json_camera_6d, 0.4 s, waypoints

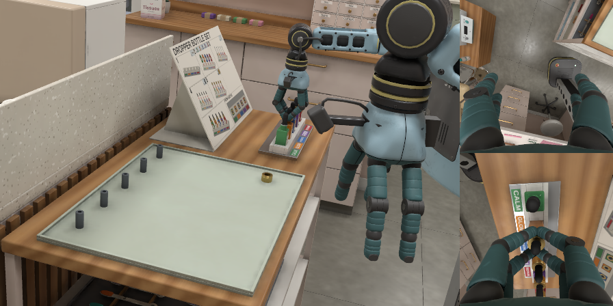R 166 -108 1645, -10 92 37, -94 -21 27, 0, tips 19 -5 130, 19 7 130, -19 5 129, -19 -8 130. L 160 73 658, -10 92 37, -6 -38 92, 112, tips 19 66 131, 19 -66 131, -19 -66 131, -19 66 131. Base. Camera 1459, 10 -92 -38
{"right": {"position": [0.166, -0.108, 1.645], "rotation": [-0.327, 0.324, -0.888, -0.940, -0.211, 0.269], "gripper": 0.000, "thumb": [0.019, -0.005, 0.130], "index": [0.019, 0.007, 0.130], "middle": [-0.019, 0.005, 0.129], "ring": [-0.019, -0.008, 0.130]}, "left": {"position": [0.160, 0.073, 0.658], "rotation": [-0.993, -0.071, -0.096, -0.062, -0.382, 0.922], "gripper": 0.112, "thumb": [0.019, 0.066, 0.131], "index": [0.019, -0.066, 0.131], "middle": [-0.019, -0.066, 0.131], "ring": [-0.019, 0.066, 0.131]}, "base": [0.000, 0.000, 0.000]}

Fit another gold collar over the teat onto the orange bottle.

{"right": {"position": [0.166, -0.107, 1.646], "rotation": [-0.747, 0.177, -0.640, -0.656, -0.350, 0.669], "gripper": 0.000, "thumb": [0.018, -0.004, 0.130], "index": [0.019, 0.003, 0.128], "middle": [-0.019, 0.003, 0.128], "ring": [-0.019, -0.002, 0.128]}, "left": {"position": [0.160, 0.073, 0.658], "rotation": [-0.993, -0.071, -0.096, -0.062, -0.383, 0.922], "gripper": 0.112, "thumb": [0.019, 0.066, 0.131], "index": [0.019, -0.066, 0.131], "middle": [-0.019, -0.066, 0.131], "ring": [-0.019, 0.066, 0.131]}, "base": [0.000, 0.000, 0.000]}
